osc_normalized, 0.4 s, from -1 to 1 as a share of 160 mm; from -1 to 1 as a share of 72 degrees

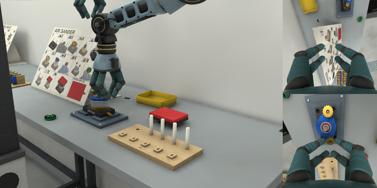R 254 -49 974, -1 0 -100, 100 -8 -1, 22, tips 18 -18 130, 19 19 131, -19 10 127, -19 -9 128. L 373 190 1213, 0 0 -100, -99 10 0, 26, tips 19 21 131, 19 -21 131, -19 -21 131, -19 21 131. Base. Camera -324 -785 1258, 67 68 -29, 71 -70 -1

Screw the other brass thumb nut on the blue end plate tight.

[0.085, 0.053, -0.002, 0.002, 0.002, 0.679, 0.63, 0.000, 0.000, 0.000, 0.000, 0.000, 0.000, 0.000, 0.035, 0.010, 0.000, -0.042, 0.010, 0.000, 0.000, 0.000, 0.000, 0.000, 0.000, 0.53, 0.000, 0.000, 0.000, 0.000, 0.000, 0.000, 0.000, 0.000, 0.000, 0.000, 0.000, 0.000, 0.000, 0.000, 0.000]
